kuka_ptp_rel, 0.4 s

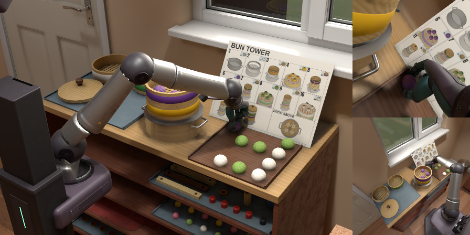R joints 50 44 19 74 26 45 -81, 594 -301 25, 4 -8 -100, 91 42 0, 40, tips 15 18 124, 24 73 125, 6 72 125, -10 40 65, -22 39 59. Torso joints 500. Base. Camera -808 -1115 1045, 68 52 -52, 59 -81 -5

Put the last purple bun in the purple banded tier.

PTP_REL {A1 -0.33, A2 -3.22, A3 -0.71, A4 -0.49, A5 -0.26, A6 1.85, A7 3.00}
GRIP(23.7)
SET_index({index_x 0.1, index_y -1.4, index_z 0.3})
SET_middle({middle_x -0.2, middle_y -1.6, middle_z 0.5})
SET_ring({ring_x 0.0, ring_y 0.1, ring_z -2.1})
SET_little({little_x 0.1, little_y -0.8, little_z -1.4})
